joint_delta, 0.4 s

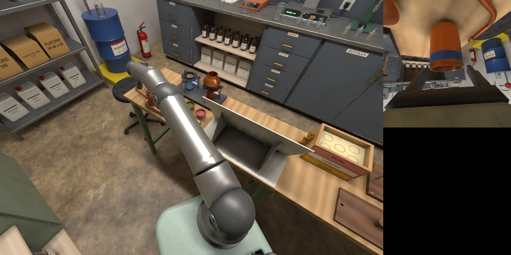R joints -6 72 12 37 -65 42 -107, 909 44 119, 69 -37 -62, 47 88 -1, 95. Torso joints 480. Base. Head -21 53. Camera 2 123 704, 56 -22 -80, -36 -93 0

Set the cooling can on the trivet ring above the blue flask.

R497513488505493486522500
